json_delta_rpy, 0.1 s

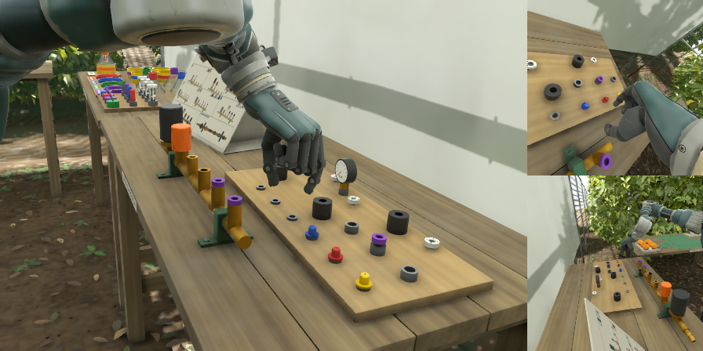R 459 -278 125, -1 -1 -100, 55 -83 1, 25, tips 15 19 124, 15 75 126, 6 43 74, -10 42 64, -21 39 59. Base. Camera 95 -815 369, 48 81 -34, 87 -49 4

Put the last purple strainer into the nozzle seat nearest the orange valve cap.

{"arm": {"position": {"x": 18.4, "y": -11.7, "z": -3.7}, "rotation": {"roll": -0.2, "pitch": 0.2, "yaw": 2.7}}}
